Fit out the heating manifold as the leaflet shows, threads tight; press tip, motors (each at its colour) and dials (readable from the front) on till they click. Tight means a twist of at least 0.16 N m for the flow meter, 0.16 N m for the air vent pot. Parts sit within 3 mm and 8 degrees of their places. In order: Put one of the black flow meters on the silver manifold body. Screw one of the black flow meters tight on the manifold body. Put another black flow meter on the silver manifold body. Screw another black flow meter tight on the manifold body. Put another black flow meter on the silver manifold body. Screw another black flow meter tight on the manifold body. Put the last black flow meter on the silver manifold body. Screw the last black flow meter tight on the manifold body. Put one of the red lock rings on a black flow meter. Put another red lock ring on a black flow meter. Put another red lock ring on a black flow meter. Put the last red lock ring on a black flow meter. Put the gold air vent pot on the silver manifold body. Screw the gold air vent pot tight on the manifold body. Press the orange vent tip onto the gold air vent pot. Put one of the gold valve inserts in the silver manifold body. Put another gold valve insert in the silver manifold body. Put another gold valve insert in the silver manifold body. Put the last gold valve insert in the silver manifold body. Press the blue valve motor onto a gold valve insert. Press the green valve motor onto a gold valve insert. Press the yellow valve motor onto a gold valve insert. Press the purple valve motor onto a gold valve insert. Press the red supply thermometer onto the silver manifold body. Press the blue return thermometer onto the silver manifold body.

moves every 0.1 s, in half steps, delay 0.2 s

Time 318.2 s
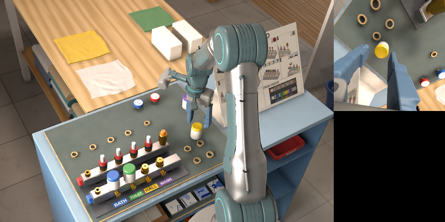C545 R533773515500600500408500540049e547642448

R498506496
R498518495
R498532495
R499540498
R503534497
R505522496
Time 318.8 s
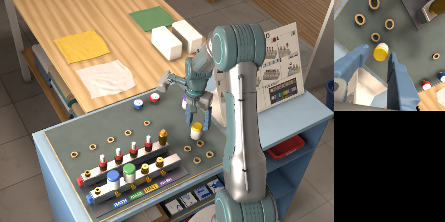C545 R533778514500600500408500540049e546645452

R504510494
hold
R499498498
R499498498500500500485
hold
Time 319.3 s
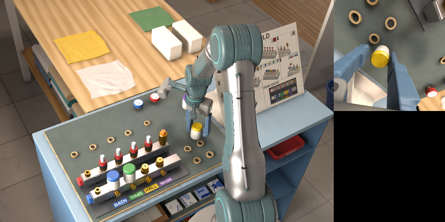C545 R534783514500600500408500540049e546646453

hold
hold
hold
hold
hold
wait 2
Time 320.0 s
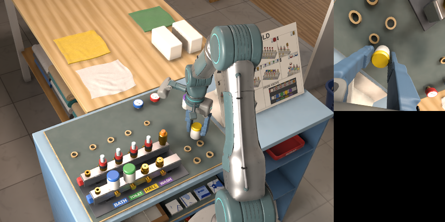C545 R534783514500600500408500540039e546646454

hold
R498476496
R495450493
R483422477
R467404460
R446402437
R431414419
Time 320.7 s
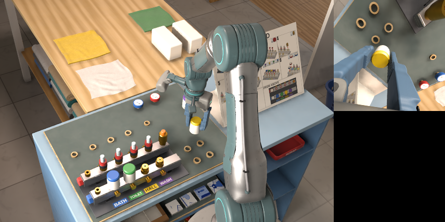C545 R531771511500600500408500540039e547642447

R423446411
R423476410
R423494410
R423498409
R425498409
